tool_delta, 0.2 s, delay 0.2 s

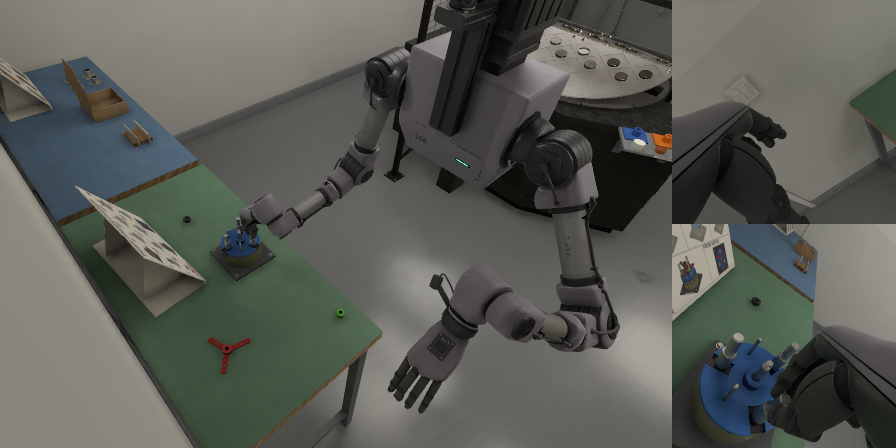R -233 1056 947, -1 100 0, -59 -1 81, 6, tips 14 33 124, 21 54 125, 5 54 125, -12 42 56, -28 39 51. L 199 784 352, 0 100 0, 74 0 68, 96, tips 15 12 123, 26 -105 124, 5 -106 125, -16 -106 122, -40 -102 103. Base. Camera 1193, 4 72 69, 100 -5 0

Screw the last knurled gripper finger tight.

R498501500499497600494t502512497i500495498m500494497r500500500l500500501 L500500500500500500500
